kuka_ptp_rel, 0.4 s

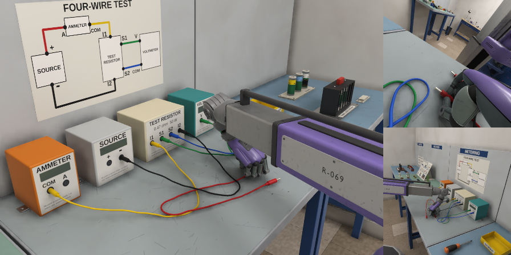R joints 47 85 171 -21 -113 159, 386 -474 -5, -1 -18 -98, -90 43 -6, 0, tips 18 37 103, 20 56 101, 6 34 82, -8 30 74, -17 31 66. Torso joints 628. Base. Camera 304 426 532, 26 -88 -40, -96 -28 0

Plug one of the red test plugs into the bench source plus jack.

SET_thumb({thumb_x -0.3, thumb_y -2.2, thumb_z 2.2})
SET_index({index_x -0.6, index_y 1.9, index_z 3.0})
SET_middle({middle_x 0.1, middle_y -1.3, middle_z -4.7})
SET_ring({ring_x 0.4, ring_y -1.2, ring_z -3.8})
SET_little({little_x 0.2, little_y -1.0, little_z -3.8})
